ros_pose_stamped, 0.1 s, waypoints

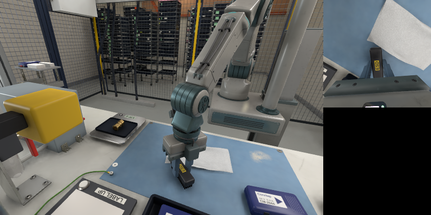R 215 564 29, 0 0 -100, -72 -69 0, 31. Camera 167 887 379, 31 -85 -42, -94 -35 2
pose: {position: {x: 0.2154, y: 0.5640, z: 0.0287}, orientation: {x: -0.920, y: 0.393, z: 0.001, w: 0.001}}
gripper: {position: 0.0308}

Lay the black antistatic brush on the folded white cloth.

pose: {position: {x: 0.2143, y: 0.5683, z: 0.0570}, orientation: {x: -0.920, y: 0.393, z: 0.001, w: 0.001}}
gripper: {position: 0.0211}
